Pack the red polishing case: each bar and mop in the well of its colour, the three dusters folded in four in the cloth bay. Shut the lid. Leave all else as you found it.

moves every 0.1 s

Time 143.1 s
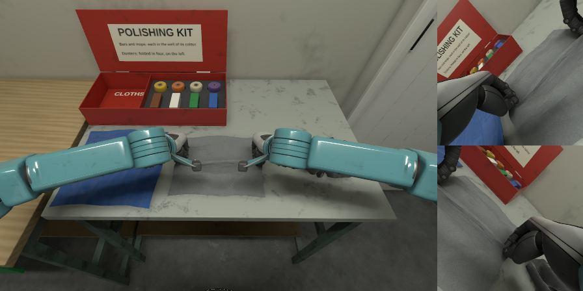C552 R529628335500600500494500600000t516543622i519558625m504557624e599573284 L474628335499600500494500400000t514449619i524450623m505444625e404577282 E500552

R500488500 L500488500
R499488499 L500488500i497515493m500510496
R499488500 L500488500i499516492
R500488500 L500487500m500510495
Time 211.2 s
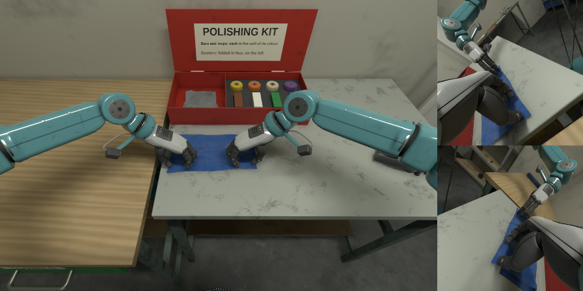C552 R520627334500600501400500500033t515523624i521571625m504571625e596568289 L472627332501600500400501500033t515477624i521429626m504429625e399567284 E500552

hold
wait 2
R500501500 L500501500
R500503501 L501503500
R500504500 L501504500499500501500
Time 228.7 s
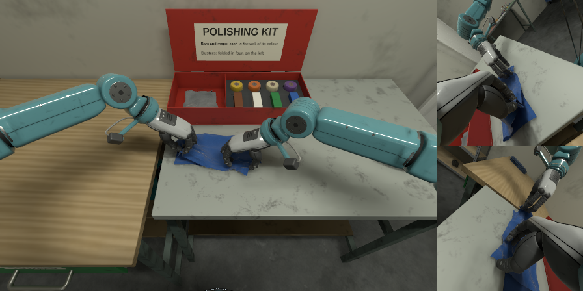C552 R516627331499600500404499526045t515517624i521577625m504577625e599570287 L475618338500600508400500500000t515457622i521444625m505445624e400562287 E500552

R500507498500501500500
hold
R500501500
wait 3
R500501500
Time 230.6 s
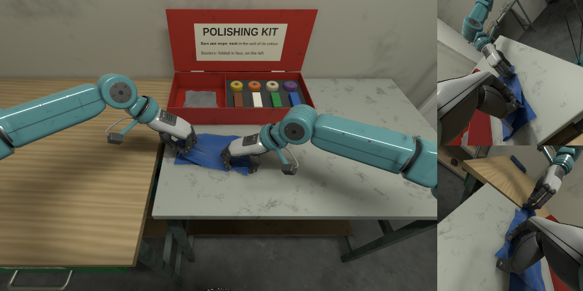C552 R516630331499600501404499527045t515517624i521577625m504576625e599571286 L475618338500600508400500500000t515457622i521444625m505445624e400563288 E500552

R501503500501500504500t500501500i500499500m500500501
Rt500505500i500498500m500499500
R499504500t500510499i500494499m500496499
R498504500t501516498i500491499m500495499
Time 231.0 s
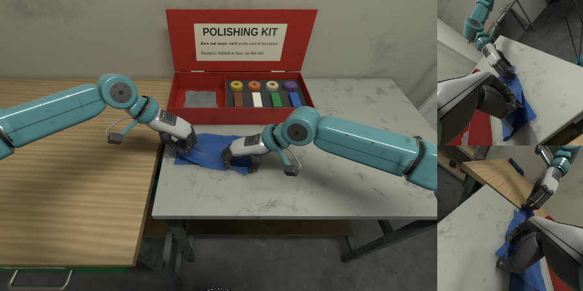C552 R516630331496600502404495527043t515517624i521575625m504576625e599572285 L475618338500600508400500500000t515457622i521444625m505445624e400563288 E500552

R497504500i500492499m500495499
R497503500t501516497i500491499m500494499
R497502500t501513497i500492498m500494499
R498502500t501510497i500493498m500494499
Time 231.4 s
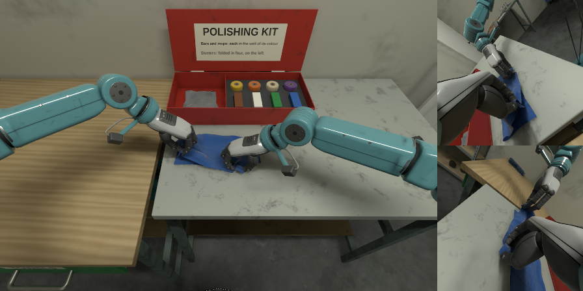C552 R515631331496600502404495527019t516534622i521565624m504570624e599572285 L475618338500600508400500500000t515457622i521444625m505445624e400562288 E500552

R498501500t500507499i500494499m500494500
R498501501
R498501501t500503500i500497500m500496500
R498501501t500503500i500496500m500496500
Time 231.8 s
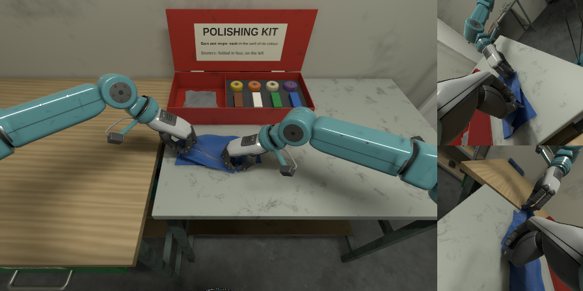C552 R514631331495600502404495527004t516542621i521559623m504563623e598572286 L475618338500600508400500500000t515457622i521444625m505445624e400562288 E500552

hold
R498501500
R498501500t500504499i499496499m500497500
R497501501
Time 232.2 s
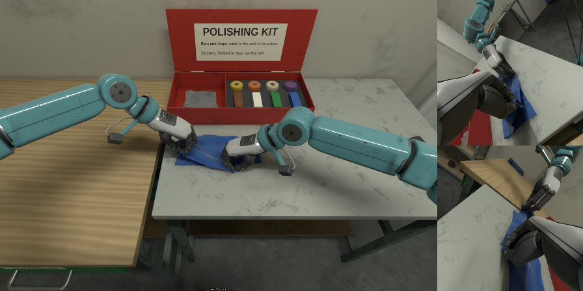C552 R513631331495600502404495527001t516542621i521557623m504560623e597573286 L475618338500600508400500500000t515457622i521444625m505445624e400562288 E500552

R497501501t501506498i500495499m500497500
R496501501t501508497i500493498m500497500
R496501501
Rt501509497i499493498m500498500
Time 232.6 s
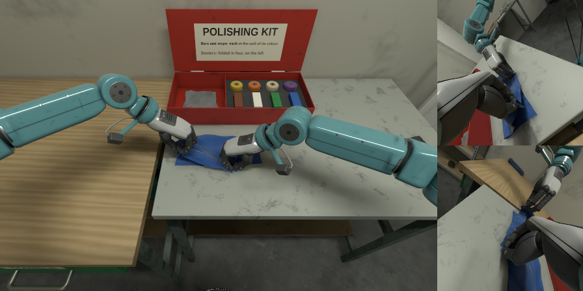C552 R512631332495600501404495527000t516542621i521556624m504556623e596573287 L475618338500600508400500500000t515457622i521444625m505445624e400563288 E500552

hold
Rt501510497i500493498m500498500
Ri500492497
Rt501511496m500498499
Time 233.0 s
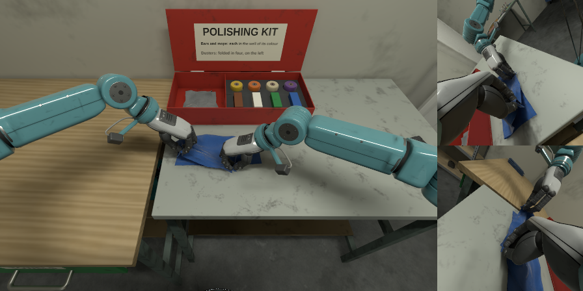C552 R512631332495600502404495527000t516542622i521556624m504556624e596573287 L475618338500600508400500500000t515457622i521444625m505445624e400563288 E500552

Ri499491497m500497499
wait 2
R500501501500499500500t502511496
R500499501t502512496 L501500501
R500496502500498500500
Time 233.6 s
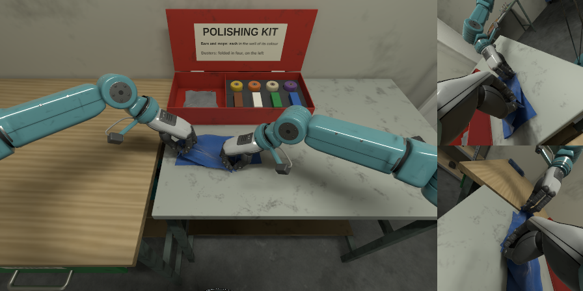C552 R512631332495600501404495526000t515542622i520556624m504555624e596573287 L475618338500600508400500500000t515457622i521444625m505445624e400563288 E500552

R500494502500497499500i500490496 L502499501
R500492503500497499500t502512495m500496499 L502499501
R500491503500497499500 L502499502501500500500
R501492503500497499500 L502499502
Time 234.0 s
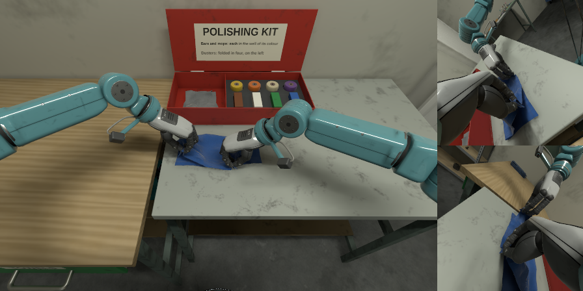C552 R512628333496600501403496522000t516545622i521553623m504555624e595571288 L476618338500600508400500500000t515457622i521444625m505445624e401562288 E500552

R501492504500497500500 L503498501
R502491505500497500500 L502499501
R503491505501497499500 L502499501
R503491505502496498500 L502499502
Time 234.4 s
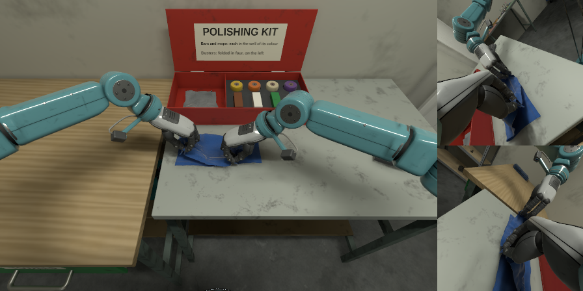C552 R513624335497600502402497518000t516545622i521553623m504554624e595569289 L477617339500600509400500500000t515457622i521444625m505445624e401562289 E500552

R503491505503496498500 L503499501
R503491506503496499500e500491504 L503499501
R503492505502497499500 L502499501
R504492506502497499500 L502499502
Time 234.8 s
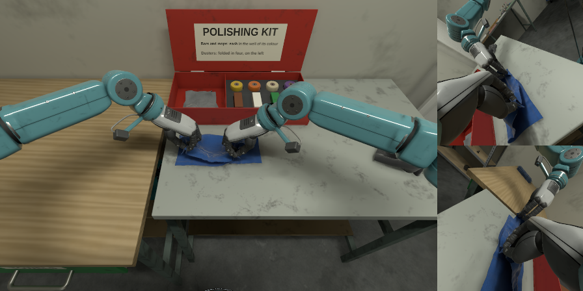C552 R514620337499600505401498513000t516545622i521553623m504554624e595566291 L478617339500600509400500500000t515457622i521444625m505445624e402562289 E500552

R504492505502496499500 L502499501
R503492506502497499500 L503498501
R503492505502497499500
R502494504 L502499501
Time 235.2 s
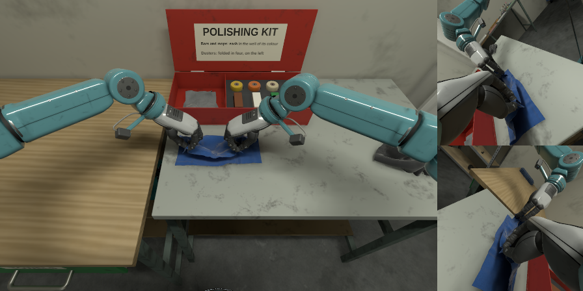C552 R515617339500600508400499508000t516545622i521553623m504554624e595564291 L479616340500600509400500500000t515457622i521444625m505445624e403562290 E500552

R502496503
R501499501500499500500
hold
hold
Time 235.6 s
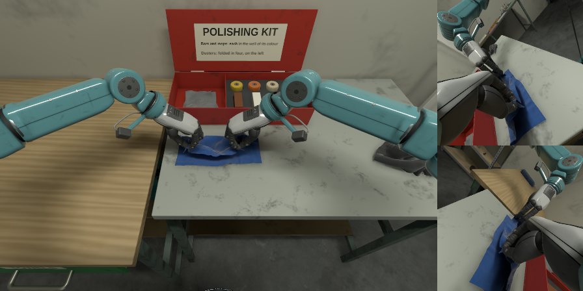C552 R516616340500600509400499506000t516545622i521553623m504554624e595564292 L479616340500600509400500500000t515457622i521444625m505445624e404562290 E500552

R500500500
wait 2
R500499502 L500499502
R501497504501500500500 L500497504501500500500
R502494506502499500500 L501494507502500500500
R503493509503499500500 L501493509503500500500
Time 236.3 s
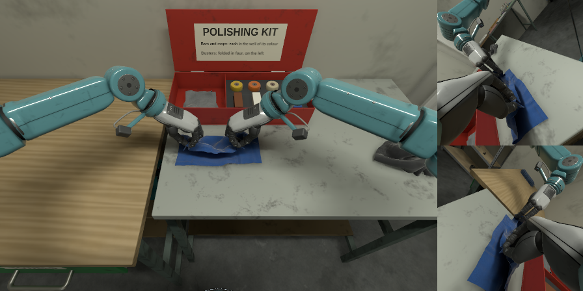C552 R516615341500600510400499506000t516545622i521553623m504554624e595563292 L479615341500599510400500500000t515457622i521444625m505445624e404562290 E500552

R503491511504499500500 L501492510503500500500
R502491511504499500500 L501491511504500500500
R502491512504499499500 L501491512504500500500
R503491512503499499500 L501491512504500500500
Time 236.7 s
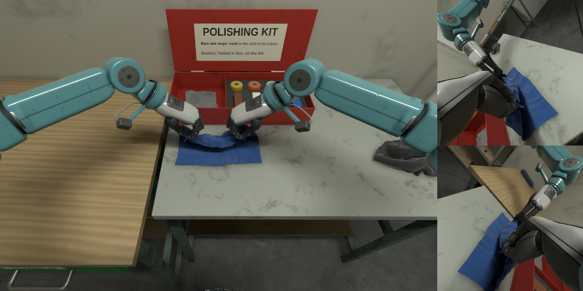C552 R517611346500599515400499504000t516545622i521553623m504554624e594562293 L479611346500599515400500500000t515457622i521444625m505445624e405560292 E500552

R503492512503499500500 L501492512503500500500
R502492512504499500500 L501492512503500500500
R502493512504499500500 L501493512504500500500
R502493513504499500500 L500493513504500500500
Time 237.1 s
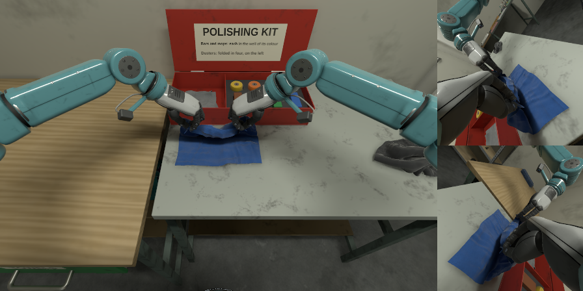C552 R518608352500598520400499503000t516545622i521553623m504554624e593560294 L480608351500598520400500500000t515457622i521444625m505445624e407559293 E500552

R502494513503499500500 L500494513504499500500
R502494513503500500500 L500494514504499500500
R502495513504500499500 L501495514504500500500
R501496514504499499500 L501496514503500500500
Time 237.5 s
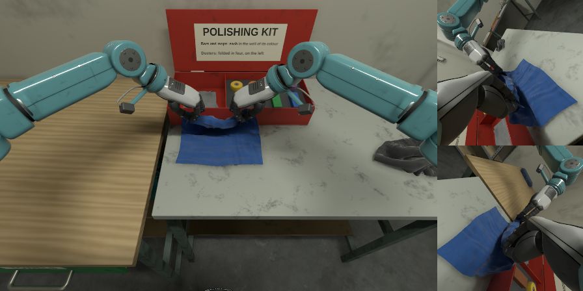C552 R519606357500597525400500502000t516545622i521553623m504554624e591559295 L480606357500597525400500499000t515457622i521444625m505445624e409558294 E500552

R501496515504499500500 L500497513503500500500
R502496515503499500500 L500496514504500500500
R502496514504499500500 L500496514504500500500
R501496514504499500500 L500496514503500500500
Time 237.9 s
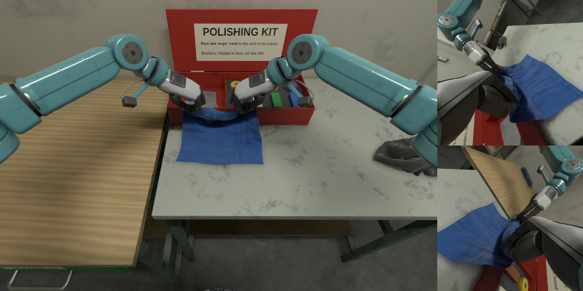C552 R520604363500596530400500500000t516545622i521553623m504554624e588559297 L480604363500595530400500499000t514457622i521444625m505445624e412557296 E500552

R501497514503500500500 L500497514503500500500
R501497512503500499500 L500497513503500500500
R500498509 L500497510503500500500
R501498506502500500500 L500498506
